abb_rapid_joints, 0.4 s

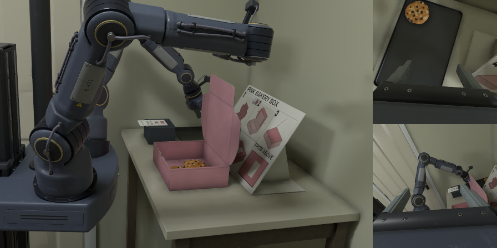R joints 15 23 26 80 55 95 102, 415 -55 483, -34 94 -8, 90 30 -33, 110. L joints 47 27 15 97 -47 20 24, 498 523 98, 46 22 -86, 43 -90 -1, 97. Torso joints 552. Base. Camera 278 -1165 587, 8 95 -29, 100 -6 6
T_ROB_R: MoveAbsJ [15.2,22.9,26.4,80.0,55.2,95.1,102.4], vmax, fine, tool0;
T_ROB_R: g_MoveTo 110.0;
T_ROB_L: MoveAbsJ [47.0,27.5,14.8,96.7,-47.4,19.7,23.7], vmax, fine, tool0;
T_ROB_L: g_MoveTo 97.1;
Set_torso [551.8];
Set_base [0.0,0.0,0.0];

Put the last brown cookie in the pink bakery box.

T_ROB_L: MoveAbsJ [47.4,40.4,17.2,73.0,-44.8,27.6,19.5], vmax, fine, tool0;
Set_base [0.0,0.1,0.0];
